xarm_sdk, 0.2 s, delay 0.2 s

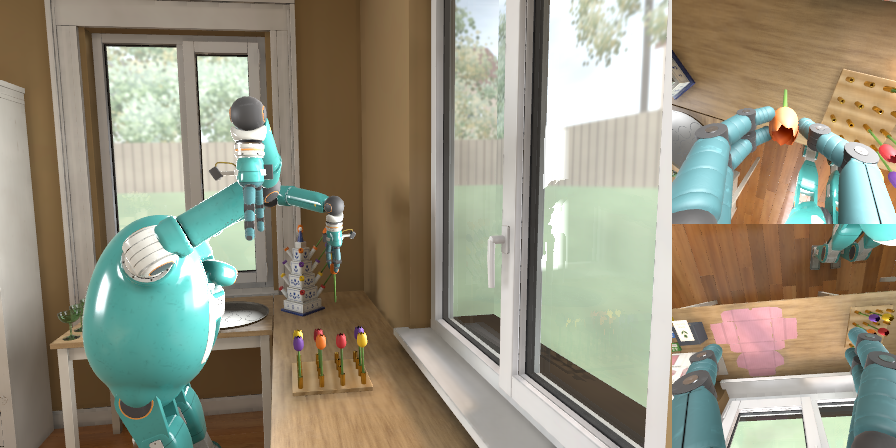R 288 -418 557, 0 0 -100, 0 100 0, 126, tips 0 -75 146, 12 74 147, -12 74 147. L 524 257 334, 1 23 -97, 17 -96 -22, 22, tips 0 22 145, 12 -17 146, -12 -18 146. Base. Camera 366 -1341 656, 10 99 -10, 99 -11 -2
right.set_servo_cartesian([287.6, -417.7, 556.6, -179.9, 0.1, 180.0])
right.set_gripper_position(850)
right.move_thumb(0.0, -74.9, 145.6)
right.move_index(11.5, 73.6, 146.7)
right.move_middle(-11.5, 73.6, 146.7)
left.set_servo_cartesian([523.9, 257.3, 333.9, -167.0, -2.7, 9.7])
left.set_gripper_position(151)
left.move_thumb(0.0, 22.0, 145.3)
left.move_index(11.5, -17.2, 146.3)
left.move_middle(-11.5, -17.7, 146.1)
base.move(0.0, 0.0, 0.0)

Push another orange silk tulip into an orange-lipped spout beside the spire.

right.set_servo_cartesian([287.8, -417.7, 556.6, -179.9, 0.1, 180.0])
left.set_servo_cartesian([507.5, 370.1, 379.3, -160.8, 1.2, -4.5])
left.set_gripper_position(51)
left.move_thumb(0.0, 11.5, 142.0)
left.move_index(11.5, -9.0, 143.4)
left.move_middle(-11.5, -9.0, 143.2)
base.move(0.0, 0.1, 0.0)
